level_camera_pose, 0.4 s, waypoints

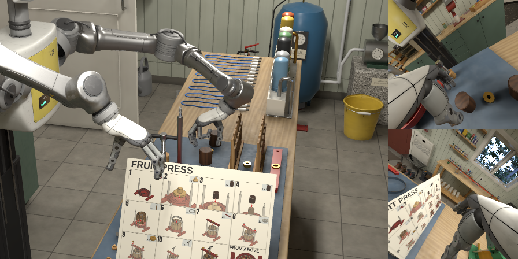R -128 748 1280, 0 100 0, 98 0 -18, 104, tips 9 -10 133, 25 112 135, 7 113 135, -11 113 131. L 70 1009 1919, 0 100 -1, 100 0 2, 65, tips 12 -10 134, 25 -91 136, 7 -91 135, -11 -43 71. Base. Camera 1110, 1 45 89, 100 -2 0
R468687570500600500598500482104t500500500i500500500m500500500r500500500 L518752730500600499600500502065t500500500i500500500m500500500r500500500 B500500500

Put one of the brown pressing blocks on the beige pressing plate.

L518755731500600500600500502065t500501500
